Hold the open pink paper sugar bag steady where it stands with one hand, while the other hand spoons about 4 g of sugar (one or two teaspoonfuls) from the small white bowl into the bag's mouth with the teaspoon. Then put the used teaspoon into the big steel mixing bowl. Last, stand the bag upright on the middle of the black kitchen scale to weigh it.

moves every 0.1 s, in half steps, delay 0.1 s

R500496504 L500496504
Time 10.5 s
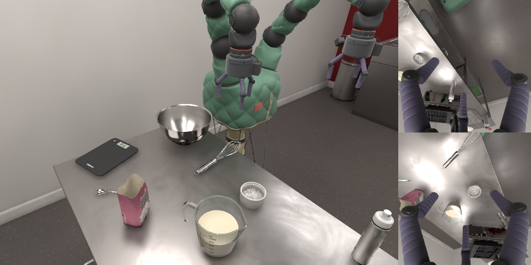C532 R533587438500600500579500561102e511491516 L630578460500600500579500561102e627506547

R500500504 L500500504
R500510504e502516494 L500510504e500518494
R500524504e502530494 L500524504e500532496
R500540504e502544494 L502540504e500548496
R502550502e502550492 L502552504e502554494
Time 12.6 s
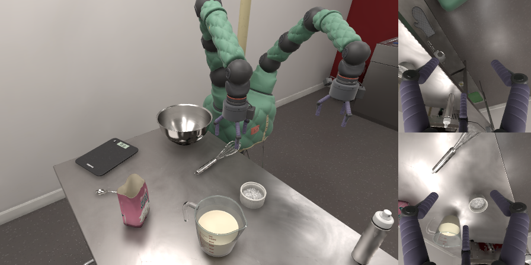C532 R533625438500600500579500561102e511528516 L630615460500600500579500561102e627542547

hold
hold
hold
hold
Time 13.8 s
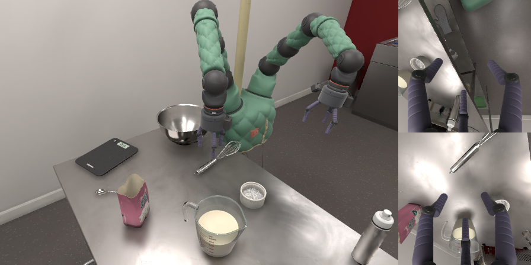C532 R512632434499600500580501559068e507534514 L614620456480598497570517569086e626547546

R378524479498504506500 L408510482495482538500
R376524479498504506487 L408510482495482536495
R377524477500504504500 L408508482493482536500
R376524479500504504489 L406508482493480538496
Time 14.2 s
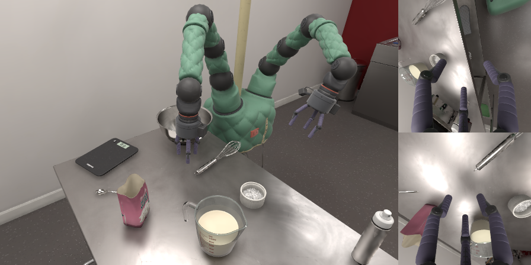C532 R491637430496600500582503557050e503537509 L598623453460591491557532575076e624548544

R378524479500504504500 L408508482493480538500
R378524479498504506494 L408508482495482538495
R378522479498504506500 L410510482495482538500
R378524479498504506496 L410510482495482538496
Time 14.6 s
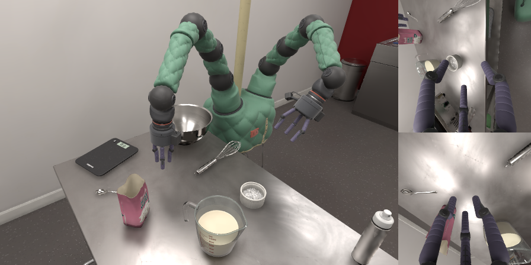C532 R470641426495600500583504555034e497544503 L582625449443580483540545580067e623549544

R376524479498504506500 L410510482495482536500
R378524479498504504500 L410508482495482536495
R380524479500504504500 L408508482495482536500
R386528479500504504496 L410506482493480538495
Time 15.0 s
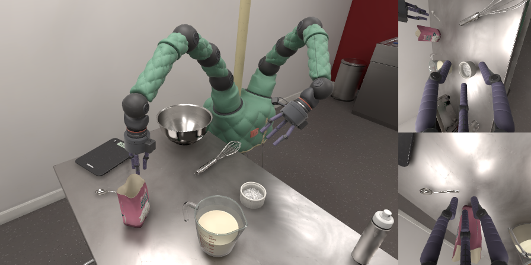C532 R449646422492600500584507553030e489553496 L566627446429566475521553582058e620551541

R408540484500504504500 L410508482493480538500
R434552490498504504500 L414506482493482536500
R464554497498502504500 L426506484495484530500
R484546500 L444504489495488524500
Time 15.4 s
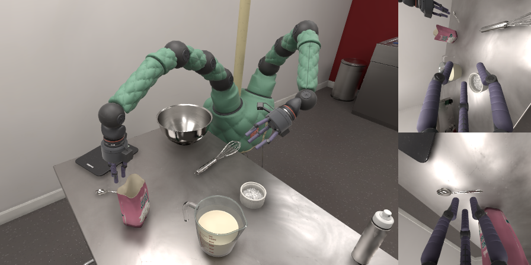C532 R431653419491600500585508552026e481566490 L551629442420549465499558581053e615554538

R496526502 L466502495498492516500
R500512504 L486498500498496508497
hold
hold
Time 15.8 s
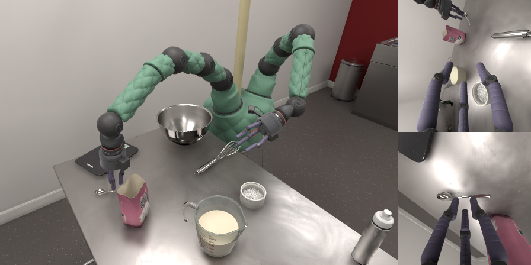C532 R429660419490599500585509551026e480569489 L543630440418540459488558580053e612557536

hold
hold
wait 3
R502492504 L500494506
R502492506
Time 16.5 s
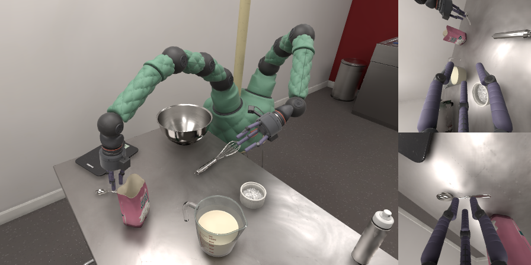C532 R429660419489599500585509551026e480569489 L543630440418539459488559580050e612557536

L500494506
hold
hold
R500516502
R498536502 L502496504
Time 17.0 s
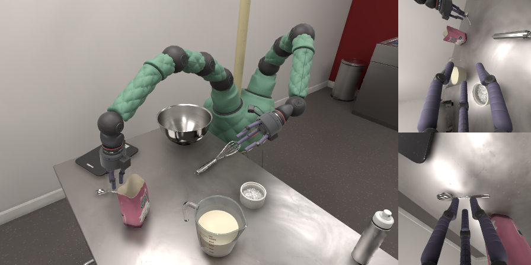C532 R429659419489599500585509551026e480569489 L543629441418539459488559580050e612556537

R498550502
R496548500
R498536502
R500524502 L500496504
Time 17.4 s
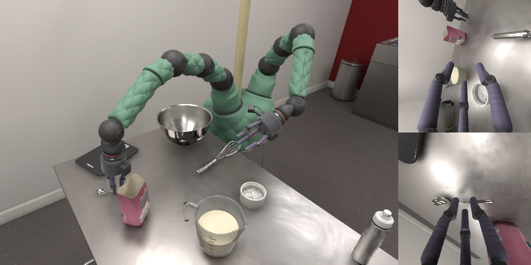C532 R429667419490599500585509551026e479573488 L543629441418539459488559580050e612556537

hold
R502504504
hold
hold
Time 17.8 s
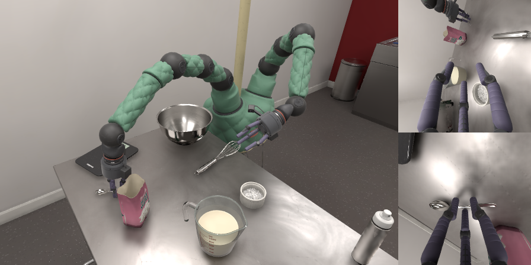C532 R429669419489599500585509551026e479574487 L543629441418539459488559580050e612556537

R502502504
R502498504500500500474
hold
hold
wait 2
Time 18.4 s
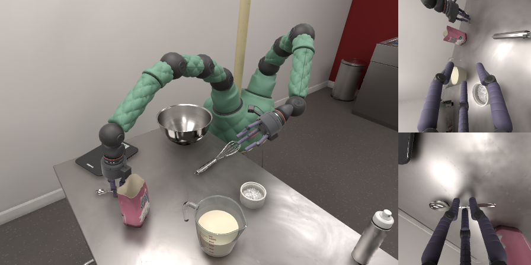C532 R429669419490599500585509551016e479574487 L543629441418539459488559580050e612556537

hold
hold
hold
R502476502500498500500 L492498502500498504500
R504458502502494498500 L480500497500496508496
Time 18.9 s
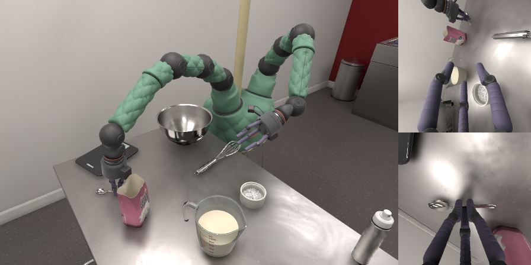C532 R429670419490599500585509551011e479574487 L543629441418539459488559580050e612556537

R524436503502488498500 L464502493498494514500
R550426503502482496500 L454502491498490518493
R582426504504474496500 L448502489497490520500
R606432505504470494500 L446504489497488522500
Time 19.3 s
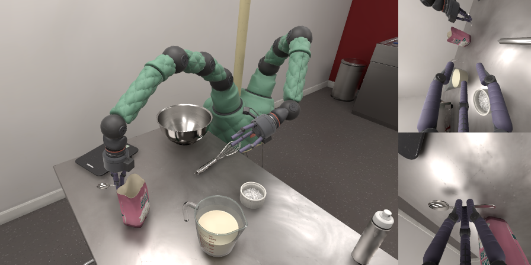C532 R434660419491600500581507558011e481569489 L537630439416533456480558579048e610558535

R620438505506468494500 L446504487495488522496
R626442505506468492500 L444506489495488524493
R626442507506468492500 L446502487495488522500
R626442507504468492500 L444504489497488522497
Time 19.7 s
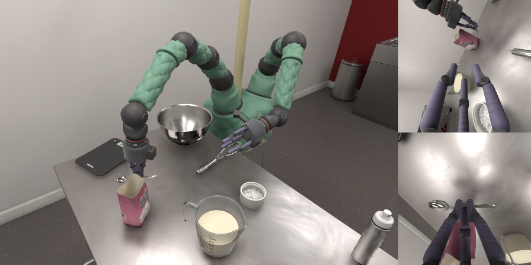C532 R454650419494600502569503572011e489557493 L528631436416521450468556577036e604563532

R626442505504468492500 L444502487497488522500
R626442505506468492500 L446504489497488522500
R626442505506466492500 L454504491497490520500
R624442505506468492500 L466502493498492514500
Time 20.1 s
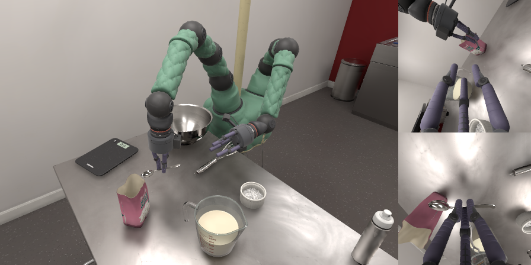C532 R475640419497600504554498584011e497548497 L518632434418509444456552573033e596569530

R606450505504472494500
R582460504502480494500 L492496502498498504497
R548476503502488496500
hold
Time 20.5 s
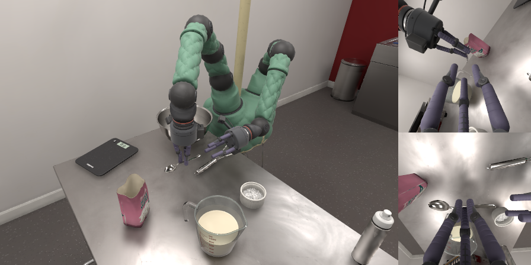C532 R493633419500600506540495591011e503544499 L515633433419505442451550572033e592572529

R506494502 L500496504500500500500
hold
hold
hold
hold
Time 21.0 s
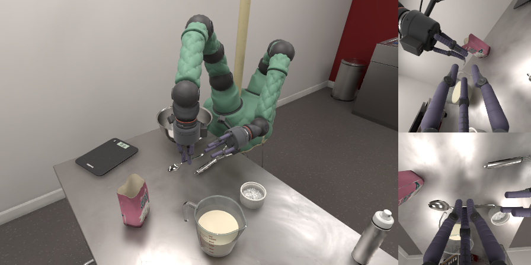C532 R494632419500600507539494592011e503543499 L514633433419505442451550572030e592572529

R500496504 L500496502
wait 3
L494496498
L486496494
L474498485502500502500
L466500481
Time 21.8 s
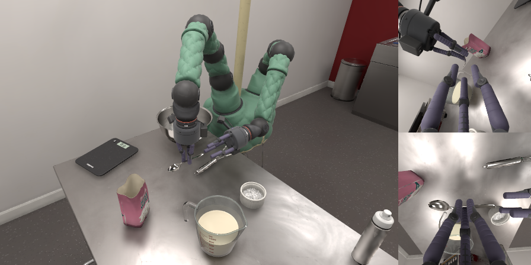C532 R494632419500600507539494592011e503543499 L514633432419505442451550572030e591573528

L463500477504500502500
L463498475
L469496479502500502500
L476498485
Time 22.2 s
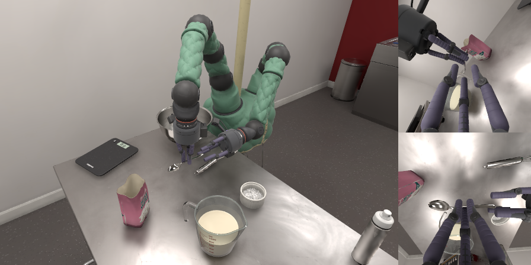C532 R494632419500600506539494592011e503543499 L507633428419505442451548573030e587577527

L486498494
hold
L500496502500500500500
hold
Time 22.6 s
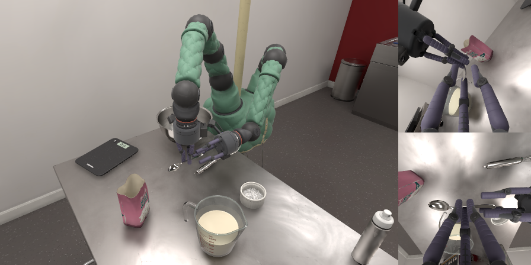C532 R494632419500600507539494592011e503543499 L504634425419505442451547573030e585580526

L502496504500500500470
hold
hold
hold
hold
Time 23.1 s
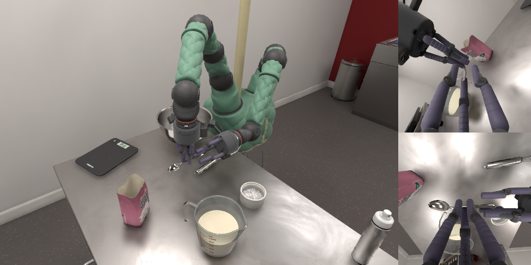C532 R494632419500600507539494592011e503543499 L504634426419505442451547573026e585580526

L500496502
hold
hold
hold
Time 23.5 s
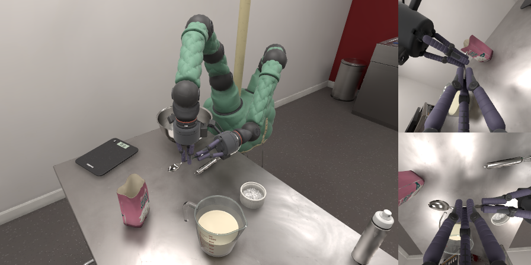C532 R494632419500600507539494592011e503543499 L504634425419505442451547573006e585580526

hold
R502496504498500500513
hold
hold
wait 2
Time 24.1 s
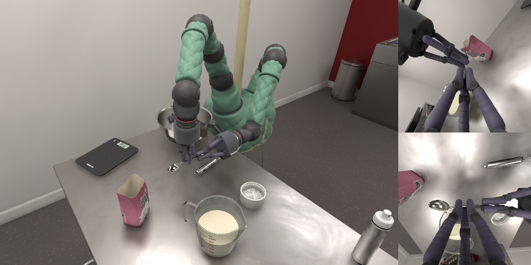C532 R494632419500600506539495592011e503543499 L504634425419505442451547573006e585580526

hold
hold
hold
R500486502498498502500
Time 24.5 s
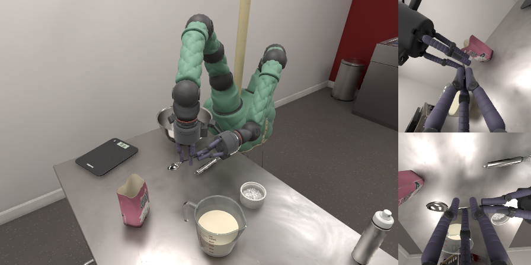C532 R494632419500600506539494592024e503543499 L504633425419505442451547573005e585580526

R500470500492496504500
R494454498484492510505
R488448496476488513500
R476460493470484517515 L508496506502500498500
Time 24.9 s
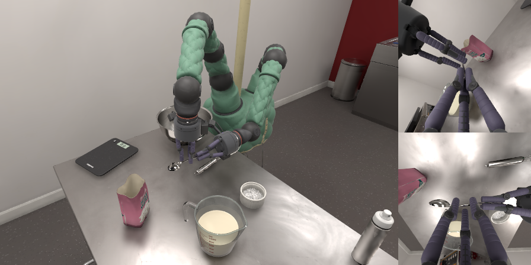C532 R494629419498600502537499593024e504541502 L504634425419505442451547573005e585580526

R464482491468482519500 L522494507504498494500
R456502491465482521515 L544494505508496490500
R452512493463482521500 L566490506512494484500
R452514493463482521513 L582492508516494480500
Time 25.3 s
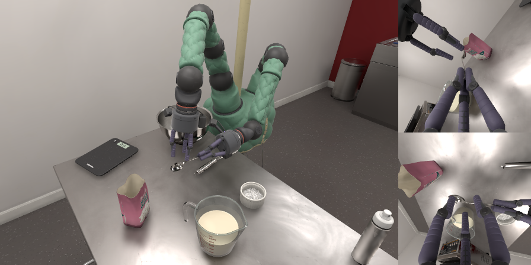C532 R489625417488598483527520594047e504536510 L507633426419508441451547574005e587577527

R452514493461482521500 L590488510517494478500
R452514493463482523513 L592490510517494478500
R450516493463482523500 L590492510517492478500
R452514491463482521513 L588492510519492478500
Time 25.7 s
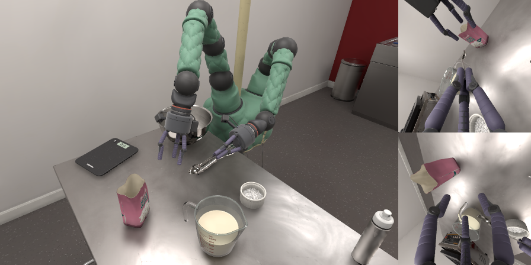C532 R480628415479589461513542590067e503534517 L522632427423523440454545576005e595567530

R454512491463482521500 L586490510519492478500
R458510493466482519511 L582490510516492480500
R466510495472484515500 L572492510514494482500
R470508497476488513500 L562494508510496486500
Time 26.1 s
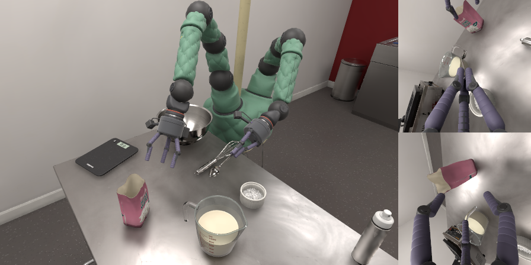C532 R472631413473576441497561579087e503535521 L537631428430538440456543579005e603559534

R474506497478490511506 L554494507510496486500
R474506497478490511500 L550494507510496488500
R474506499480490511500 L550492507510496488500
R476508499482490512500 L550494507508496488500
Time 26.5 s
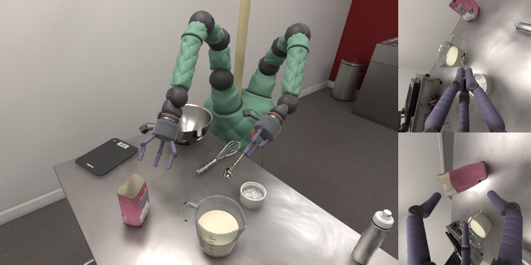C532 R467633412473565429487571569094e506546526 L547631429435548441457541580005e608555536

R480508501484492512500 L544494507508496488500
R488506502488494508500 L528496507
R494502504 L514494504
hold
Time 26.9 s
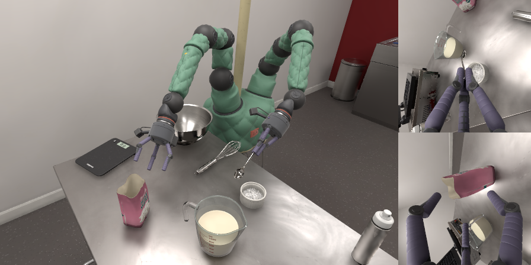C532 R463634411473556422479576561094e510559531 L554630429440555442458540581005e611553538

hold
Re496496494
hold
Re494490492
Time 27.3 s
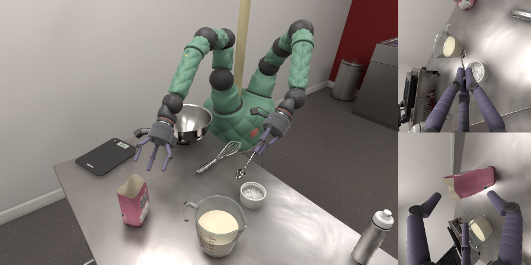C532 R463635411473555421478577560094e510560531 L555630429440556442458540582005e611553538

hold
hold
Re494490492
hold
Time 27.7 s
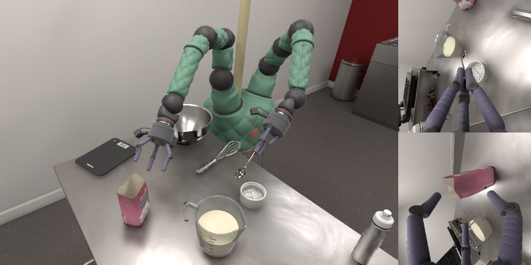C532 R463635411473555421478577560094e509559531 L555630429440555442458540582005e611553538

R500496504500500500504e490488486
R490500502492496504500e490498488 L520496505504498496500
R476506497482490512507e486514484 L548494507508496488500
R462510495472486517500e481532478 L572494510512494484500
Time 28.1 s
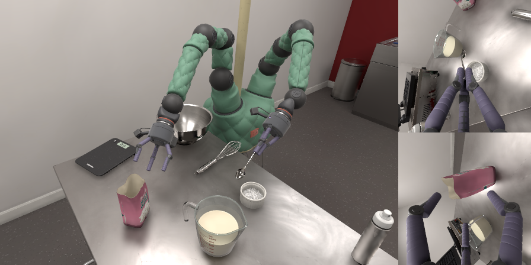C532 R463635411473554420478577560094e508557530 L555631429441556442458540582005e611553538

R456512495465482521504 L576500512514494482500
R458520493463482521500 L560508510512494484500
R466532491466484519500e463556459 L534514505508496488500
R478542491472486515500e461556455 L514516504
